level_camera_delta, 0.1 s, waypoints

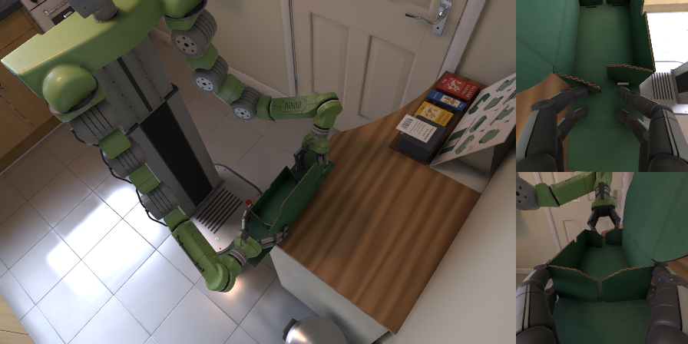R -129 1129 478, 58 17 80, 81 0 -59, 125, tips 18 -72 146, 18 69 147, -18 69 147, -18 -72 146. L 18 1131 660, -32 82 -48, -77 7 63, 41, tips 18 28 146, 18 -29 146, -18 -29 147, -18 28 146. Base. Camera 1962, -12 85 51, 99 14 0

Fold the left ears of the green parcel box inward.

R501500500499501500486t500507503i500486504m500485504r500519505 L498500497501501500496t500501500i500504500m500499500r500500500 B501500500
